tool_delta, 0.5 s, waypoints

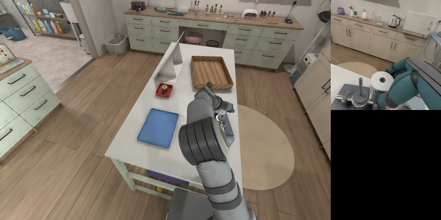R 296 548 508, 19 83 53, 94 0 -33, 36, tips 14 16 104, 18 65 105, 4 65 104. Base. Head 16 48. Camera 1555, 0 74 67, 100 0 0

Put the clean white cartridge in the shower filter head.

R540531545499501499485t502520495i499485497m500494499 B500500500
